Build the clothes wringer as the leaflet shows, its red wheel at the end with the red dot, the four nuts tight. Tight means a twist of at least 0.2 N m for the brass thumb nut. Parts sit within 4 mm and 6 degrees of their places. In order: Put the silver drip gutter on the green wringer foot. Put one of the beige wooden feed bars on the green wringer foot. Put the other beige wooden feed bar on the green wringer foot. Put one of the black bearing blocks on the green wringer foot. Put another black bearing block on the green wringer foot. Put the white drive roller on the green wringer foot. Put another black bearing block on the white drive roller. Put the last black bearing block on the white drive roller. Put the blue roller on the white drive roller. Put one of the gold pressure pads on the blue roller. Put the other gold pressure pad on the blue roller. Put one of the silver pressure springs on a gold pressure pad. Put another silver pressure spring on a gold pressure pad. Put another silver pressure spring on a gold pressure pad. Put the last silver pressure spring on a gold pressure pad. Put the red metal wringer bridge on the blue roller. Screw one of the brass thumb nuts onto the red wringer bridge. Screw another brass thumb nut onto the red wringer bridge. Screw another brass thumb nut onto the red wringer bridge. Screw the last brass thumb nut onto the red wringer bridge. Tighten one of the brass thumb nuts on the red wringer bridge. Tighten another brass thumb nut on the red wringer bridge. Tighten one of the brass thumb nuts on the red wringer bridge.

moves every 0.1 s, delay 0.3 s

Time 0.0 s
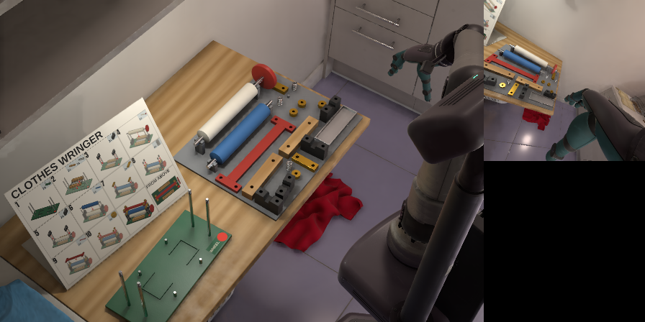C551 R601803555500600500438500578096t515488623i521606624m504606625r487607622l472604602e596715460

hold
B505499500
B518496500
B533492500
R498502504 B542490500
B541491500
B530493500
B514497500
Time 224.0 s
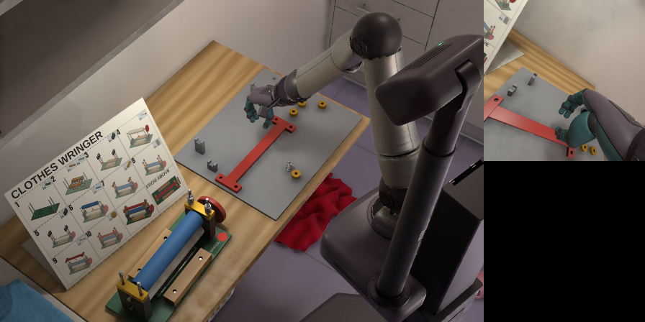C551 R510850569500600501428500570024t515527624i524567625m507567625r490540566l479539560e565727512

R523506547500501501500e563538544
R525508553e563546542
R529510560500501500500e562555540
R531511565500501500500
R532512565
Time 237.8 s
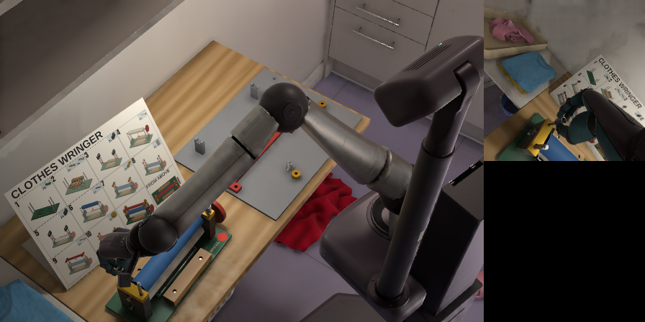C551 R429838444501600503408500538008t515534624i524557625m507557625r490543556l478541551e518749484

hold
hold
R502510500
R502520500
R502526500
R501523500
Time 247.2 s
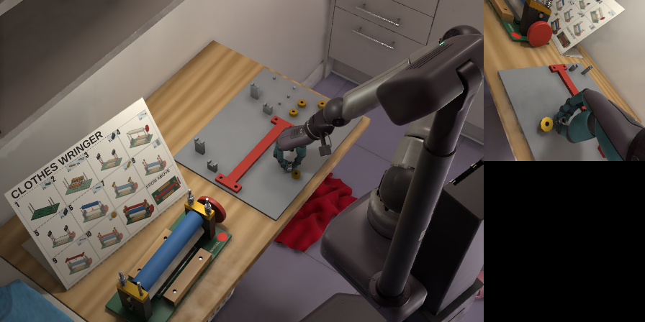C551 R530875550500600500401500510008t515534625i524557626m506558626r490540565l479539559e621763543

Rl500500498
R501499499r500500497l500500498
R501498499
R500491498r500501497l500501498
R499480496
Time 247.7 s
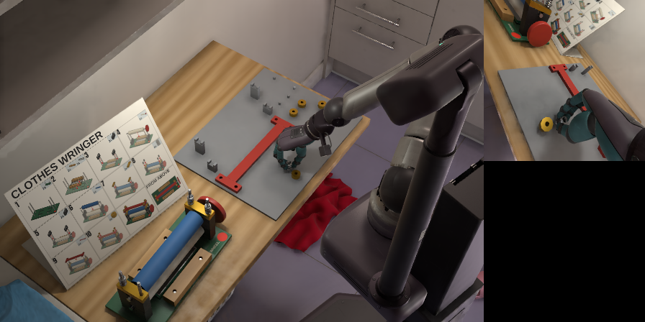C551 R530875550500600500401500510007t515536624i524557626m506558626r490540561l479539555e621763543

R494470487500499500500
R488465471500498500500r499501499l500501499
R482467460500496500500
R480474455500496500500e456449481
R480482456500496500500r500501499l500501499e439444475
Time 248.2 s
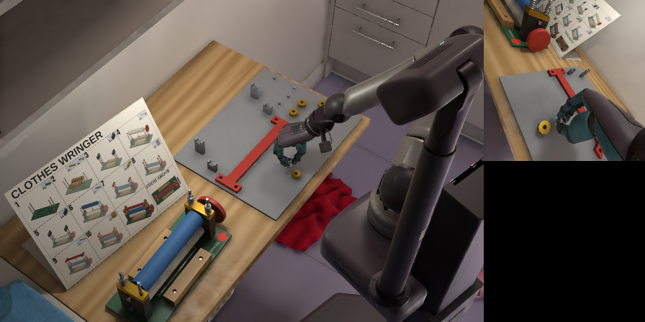C551 R529869548500600500401500510007t515536624i524557626m506558626r490541557l479540552e623761541

R480486455500496500500e416435461
R476484450500496500500e410438449
R471481444500495501500e419448443
R468479440500495501500e437462444
R467479438500495501500
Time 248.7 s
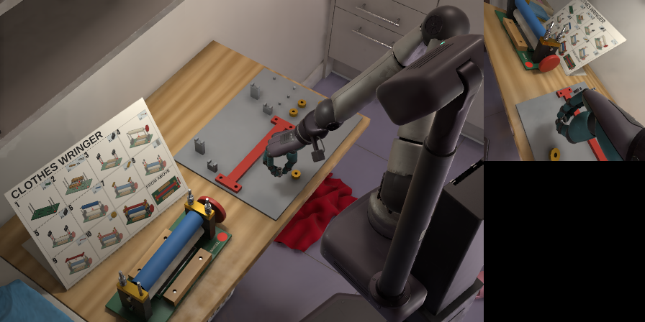C551 R521860531501600500400501504007t515536624i524557626m506558626r490542556l478542551e604740532

R466479437500494500500
R465479437500494500500
R463479438500494500500
R461479439500494501500
R460479440499493501500
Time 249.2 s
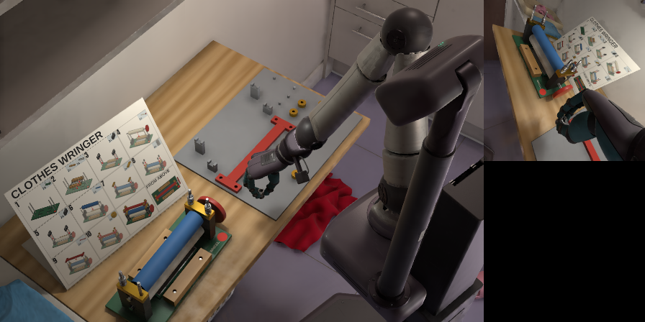C551 R509853509500600500400500498007t515536624i524557626m506558626r490542556l478542551e578723510

R459479442499493500500
R457479443499493500500
R455479445500494500500
R452479446500494501500
R451479448500494501500
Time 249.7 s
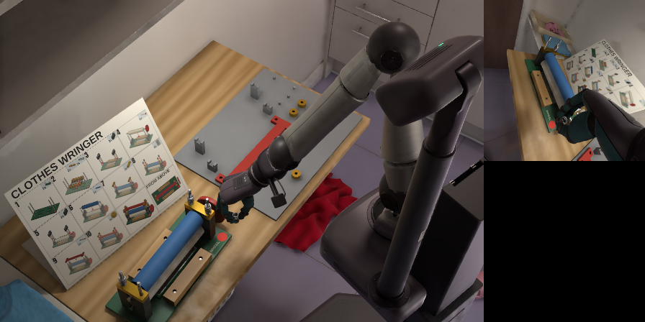C551 R491844483501600500401501488007t515536624i524557626m506558626r490542556l478542551e568720495

R448479451500494501500
R447479454500494500500
R445479455500494500500
R446480456500494501500
R447481457499495501500i498488495m499490495r500501500
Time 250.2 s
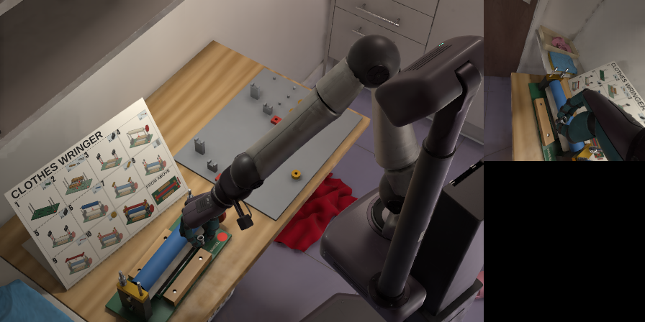C551 R471836462500600500402500480007t515536624i524557626m506558626r490542556l478542551e558721487

R451483460499496501500
R456486465500496501500
R464491471500497501500
R473498478
R482504485
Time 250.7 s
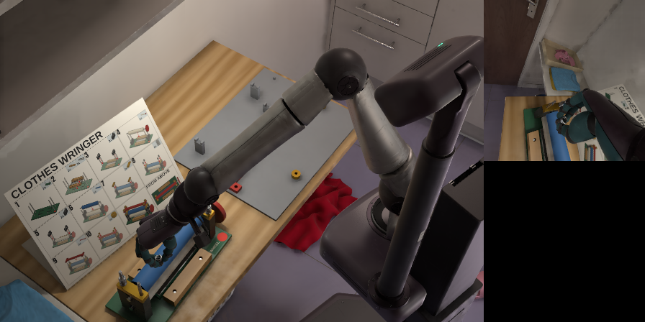C551 R449829445501600500404501473006t515536624i524556625m505557625r490543556l478542551e544727486

R491507492500499500500
R497506496
R500505499
R501503500500500501500
hold
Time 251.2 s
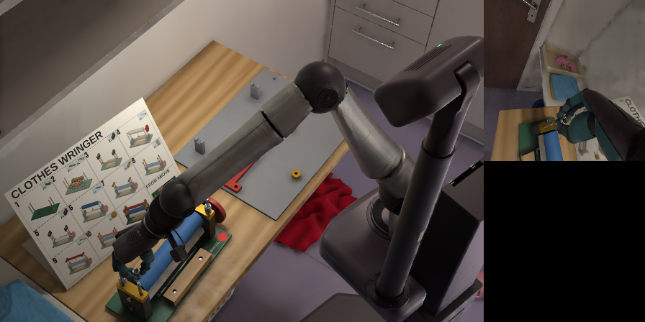C551 R440829437501600500405501470006t515536624i524556625m505557625r490543556l478542551e534733483

hold
hold
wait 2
Rt504519493i497488495
hold
hold
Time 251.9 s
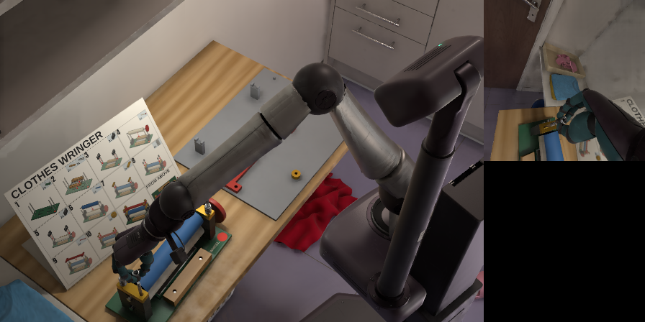C551 R439830437500600500405500470006t515536624i524556625m505557625r490543556l478542551e533733482

hold
hold
R502499500
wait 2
R502500500
R503502500500500501500
R503503499500500502500
R503504499
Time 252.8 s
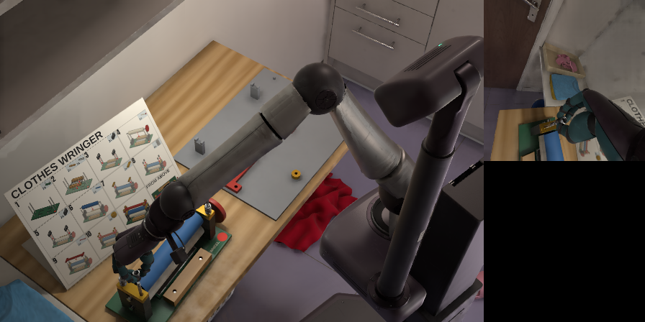C551 R439830437500600500405500470006t515536624i524556625m505557625r490543556l478542551e533733482

R503505499500500503500
R502506499
R502506499
R502506500
R502506500
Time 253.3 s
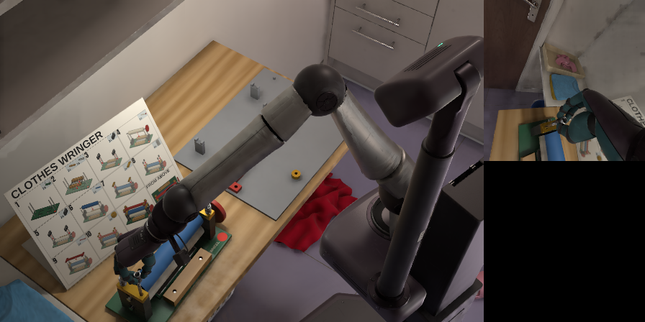C551 R440832437498600500405498470006t515536624i524556625m505557625r490543556l478542551e534733481

R502506500
R502506500
R502507500
R502506500
R502506500t502519493i497487495
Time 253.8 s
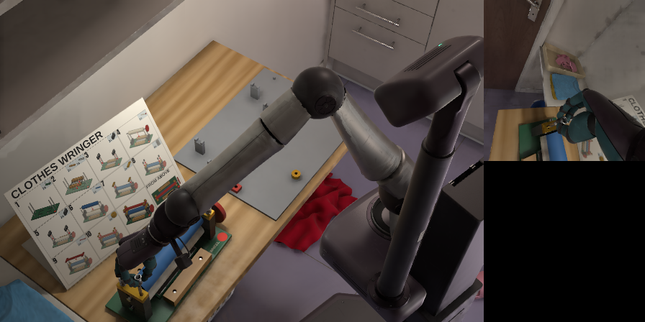C551 R440835437497600500405497470006t515536624i524556625m505557625r490543556l478542551e533733479

R502506500
R502507500
R502506500
hold
hold
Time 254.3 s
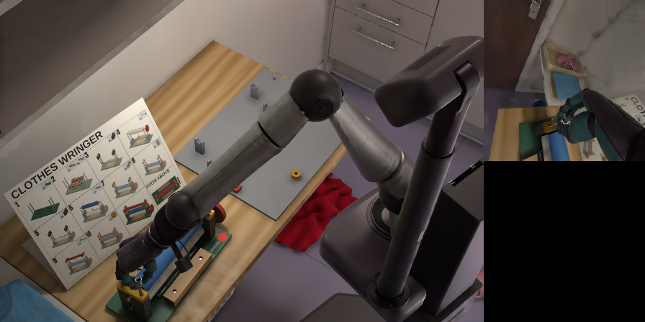C551 R440837437497600500405497470006t515536624i524556625m505557625r490543556l478542551e532734478

R501499500500500500500
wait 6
R502499500
hold
R502498500i496487494m501491496
R501498500501500499500
R501499500
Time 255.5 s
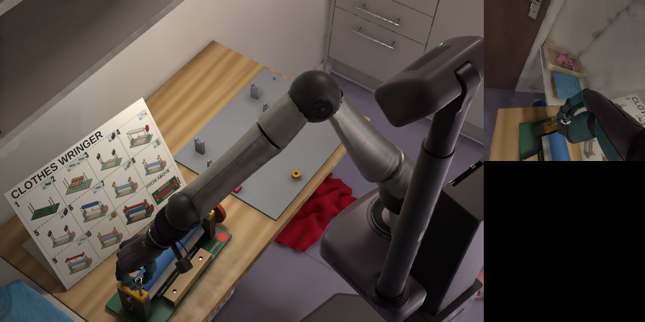C551 R440838437497600500405497470006t515536624i524556625m505557625r490543556l478542551e532734478

R501500500
hold
R501501500
hold
R501501499
R502501499
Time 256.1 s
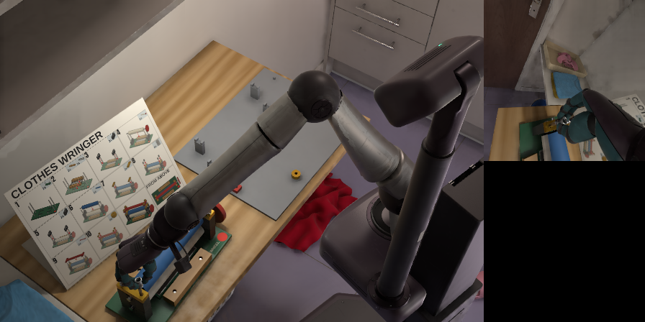C551 R440838437497600501405498470007t515535624i523556625m507558626r490543556l478542551e531734478

hold
hold
R503501500
hold
hold
R503502501
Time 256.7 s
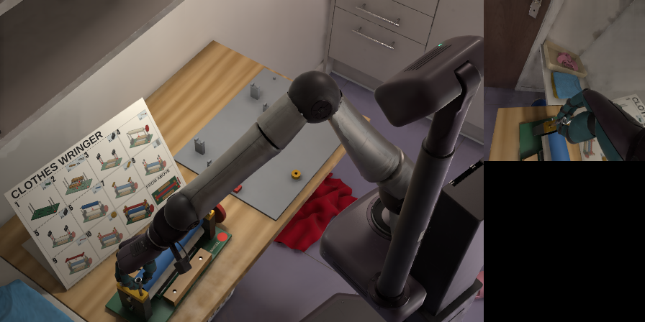C551 R440838437497600501405498470007t514535624i523556625m507558625r490543556l478542551e531735478

Rt504520493i498487495m499491496
R502502501
hold
R501503501
R502504500
R501499500500500500500
R501499501
hold
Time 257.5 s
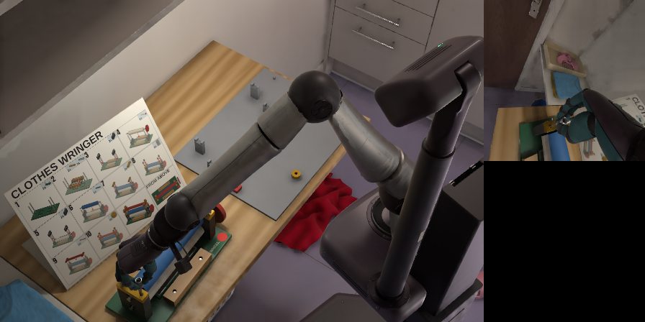C551 R440838437497600501405497470006t515535624i524556625m507558625r490543556l478542551e531735478

hold
hold
hold
hold
R501500501
